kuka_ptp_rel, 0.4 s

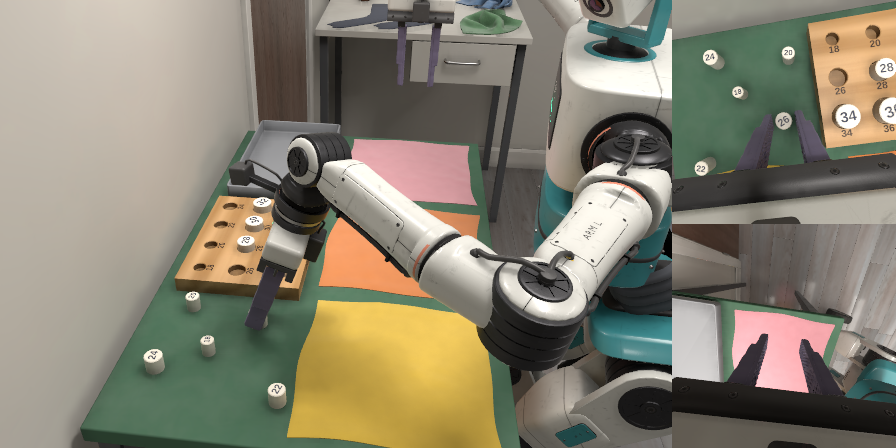R joints 122 53 -99 104 -63 99 -48, 414 -236 998, -1 9 -100, -98 -18 0, 50. L joints 84 73 -75 107 -103 85 43, 502 401 878, 34 6 -94, 17 -98 0, 35. Torso joints 255. Base. Camera 200 1015 1468, 25 -80 -55, -95 -30 0

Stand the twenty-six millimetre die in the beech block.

L: PTP_REL {A1 -0.60, A2 0.14, A3 -0.26, A4 0.19, A5 -0.39, A6 -0.74, A7 0.19}
L: GRIP(19.8)
